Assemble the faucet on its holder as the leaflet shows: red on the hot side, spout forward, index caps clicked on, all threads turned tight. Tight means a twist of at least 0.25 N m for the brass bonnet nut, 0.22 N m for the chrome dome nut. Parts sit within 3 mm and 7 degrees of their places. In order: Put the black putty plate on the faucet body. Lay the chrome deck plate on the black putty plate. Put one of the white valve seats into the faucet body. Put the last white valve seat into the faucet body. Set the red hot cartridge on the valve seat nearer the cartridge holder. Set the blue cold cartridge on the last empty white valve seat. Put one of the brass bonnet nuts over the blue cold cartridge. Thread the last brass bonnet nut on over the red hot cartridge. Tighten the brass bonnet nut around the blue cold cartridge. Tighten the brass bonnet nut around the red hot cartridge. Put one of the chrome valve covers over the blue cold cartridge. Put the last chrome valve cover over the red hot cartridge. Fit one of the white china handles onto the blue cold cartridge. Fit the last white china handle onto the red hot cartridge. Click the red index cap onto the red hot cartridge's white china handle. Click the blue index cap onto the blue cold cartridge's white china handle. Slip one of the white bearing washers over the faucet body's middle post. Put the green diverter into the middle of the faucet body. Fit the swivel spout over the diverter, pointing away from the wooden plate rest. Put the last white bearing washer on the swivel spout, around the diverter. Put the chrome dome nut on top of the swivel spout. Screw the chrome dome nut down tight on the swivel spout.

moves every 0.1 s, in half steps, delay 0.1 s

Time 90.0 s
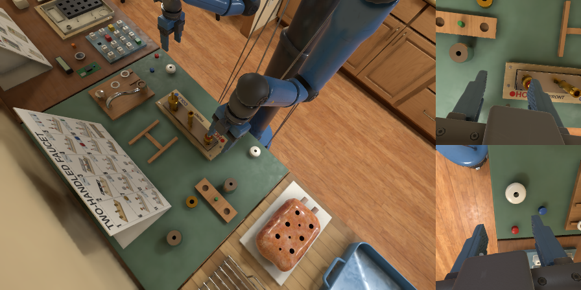C565 R474676431495600498440495420062e546642462 L520661319479597486436497577058e589643364

B526507501
B519505501
B511503500
hold
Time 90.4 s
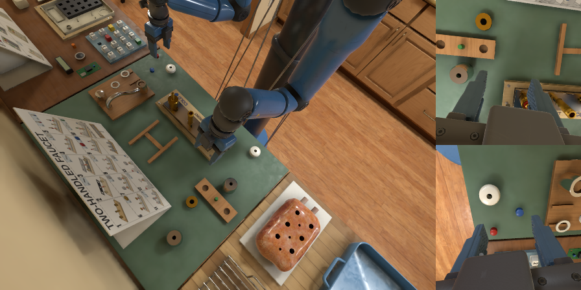C565 R467676423495600498440495420062e539642455 L512661311479597486436497577058e582643358

hold
hold
hold
hold
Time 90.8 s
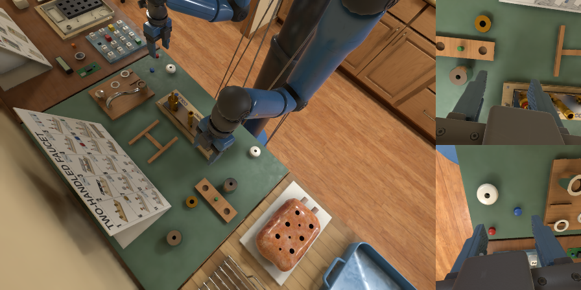C565 R467676424494600498440495420062e539642456 L513660312479597486436497577058e582643358

hold
hold
hold
hold
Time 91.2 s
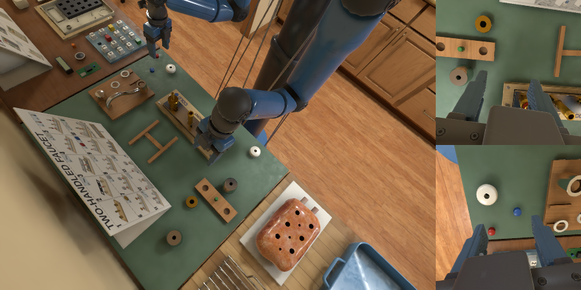C565 R466676423495600498440495420062e539642455 L512661311479597486436497577058e582643358

hold
L499512489502500499500
L495528474504498495500
L489550451507496490500
